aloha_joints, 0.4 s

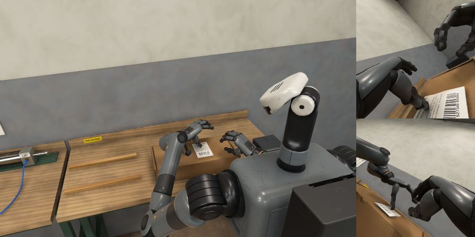R joints -9 30 -36 127 -67 -14 82, 476 -14 1015, 78 43 -46, 39 23 89, 26, tips 17 25 123, 25 68 125, 6 68 125, -14 68 121. L joints 19 31 -13 113 82 -47 -38, 594 44 997, 34 -62 -70, -31 63 -71, 88, tips 18 4 124, 28 -100 125, 6 -100 125, -17 -100 121. Torso joints 630. Base. Camera -367 383 1688, 85 -19 -50, -24 -97 -5
[0.338, 0.534, -0.229, 1.971, 1.437, -0.825, -0.655, 0.91, 0.018, 0.004, 0.124, 0.028, -0.100, 0.125, 0.006, -0.100, 0.125, -0.017, -0.100, 0.121, -0.163, 0.516, -0.624, 2.224, -1.169, -0.236, 1.432, 0.28, 0.017, 0.025, 0.123, 0.025, 0.068, 0.125, 0.006, 0.068, 0.125, -0.014, 0.068, 0.121, 0.630, 0.000, 0.000, 0.000]

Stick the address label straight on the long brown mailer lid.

[0.248, 0.549, -0.226, 2.073, 1.412, -0.812, -0.626, 1.00, 0.022, 0.015, 0.121, 0.028, -0.100, 0.125, 0.006, -0.100, 0.125, -0.017, -0.099, 0.121, -0.154, 0.966, -0.394, 2.346, -0.708, -0.187, 1.456, 0.28, 0.017, 0.025, 0.124, 0.026, 0.069, 0.125, 0.006, 0.067, 0.124, -0.014, 0.068, 0.121, 0.630, 0.000, 0.000, 0.000]
